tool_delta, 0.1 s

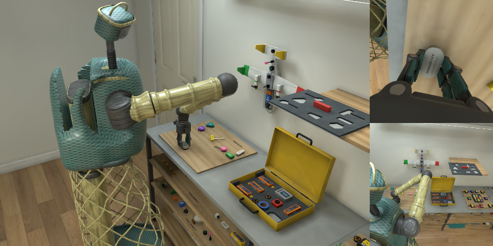R -24 1144 1910, 1 100 0, 89 -1 46, 41. Base. Camera 1188, -1 46 89, 100 2 0

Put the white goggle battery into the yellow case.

R498500484500500500460 B500500500
